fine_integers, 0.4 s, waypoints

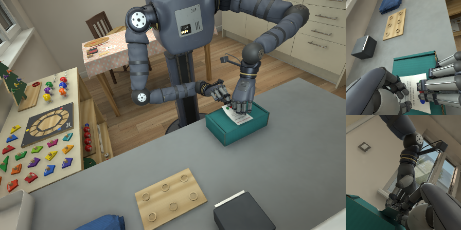R 437 8 860, 92 5 -39, 39 2 92, 0, tips 14 39 124, 23 50 125, 6 52 125, -10 42 59, -22 40 53. L 482 24 864, -13 17 -98, -56 80 21, 11, tips 15 -34 125, 21 -59 125, 4 -59 126, -13 -60 121, -28 -62 109. Base. Camera 997 -373 1410, -74 17 -65, 36 92 -17
43678,762,85980,14613,15507,10262,0,1439,3858,12403,2311,4993,12549,585,5196,12451,-962,4209,5916,-2154,4034,5337,48209,2424,86423,9237,-29154,-3161,1053,1515,-3393,12463,2067,-5948,12523,373,-5943,12561,-1264,-6004,12140,-2755,-6187,10919,0,0,0

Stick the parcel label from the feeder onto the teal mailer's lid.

43678,781,85986,14608,15508,10258,0,1345,4172,12232,2374,5249,12534,570,4981,12354,-977,4140,5991,-2098,4033,5414,48112,2307,84378,9240,-29169,-3122,1070,1531,-3393,12467,2065,-5955,12522,374,-5961,12569,-1264,-5968,12111,-2755,-6189,10921,6,-1,0
